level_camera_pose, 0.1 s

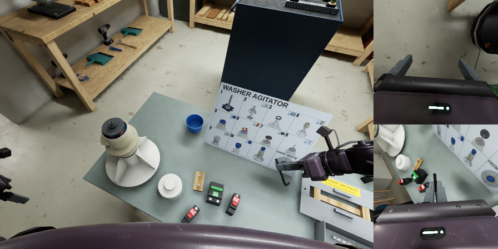R 316 546 219, -58 78 22, 77 44 46, 6. L -611 633 166, 0 100 0, 84 0 -54, 110. Base. Camera 1465, 0 81 58, 100 0 0
R579636305442578522577544546006 L347658292500600500584500446110 B500500500

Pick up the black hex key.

R594641300450584519578535551000
